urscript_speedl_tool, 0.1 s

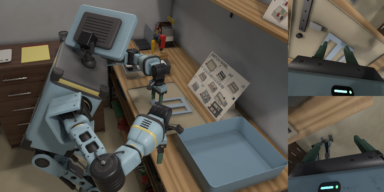R 88 833 749, 0 100 0, 13 0 -99, 110. L 112 911 1216, 0 100 0, -60 0 80, 54. Base. Camera 1027, 2 59 81, 100 -4 0

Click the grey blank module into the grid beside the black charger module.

speedl(in_tool([0.000, 0.000, 0.000, 0.00, 0.00, 0.00]), a=5) # right
rq_move(0) # right
speedl(in_tool([0.056, -0.225, 0.061, -0.02, -0.02, 0.55]), a=5) # left
rq_move(130) # left
set_base([0.000, 0.000, 0.00])
